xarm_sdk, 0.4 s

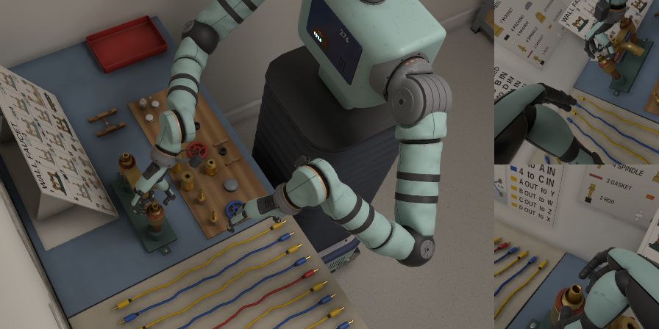R 564 87 145, 3 47 -88, 100 0 4, 28, tips 14 11 91, 13 67 92, 5 37 58. L 410 255 245, 0 0 -100, -94 34 0, 81, tips 13 10 103, 18 -89 104, 3 -90 105. Base. Camera 813 695 1458, -32 -40 -86, -86 50 9
right.set_servo_cartesian([563.5, 86.6, 144.9, 177.6, -28.0, 90.9])
right.set_gripper_position(296)
right.move_thumb(13.6, 11.2, 90.8)
right.move_index(13.1, 67.0, 92.0)
right.move_middle(5.1, 36.8, 57.8)
left.set_servo_cartesian([410.4, 254.5, 244.5, 179.9, 0.0, -109.9])
left.set_gripper_position(850)
left.move_thumb(12.7, 10.3, 103.3)
left.move_index(17.8, -89.0, 104.3)
left.move_middle(3.4, -89.5, 105.2)
base.move(0.0, 0.0, 0.0)

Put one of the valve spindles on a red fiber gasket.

right.set_servo_cartesian([562.7, 87.0, 189.2, 177.6, -28.1, 91.0])
right.set_gripper_position(289)
right.move_thumb(13.5, 12.2, 90.8)
right.move_index(13.1, 66.7, 91.0)
right.move_middle(5.1, 36.7, 61.9)
left.set_servo_cartesian([410.4, 254.5, 244.6, 179.9, 0.0, -109.9])
base.move(-0.1, 0.0, 0.0)
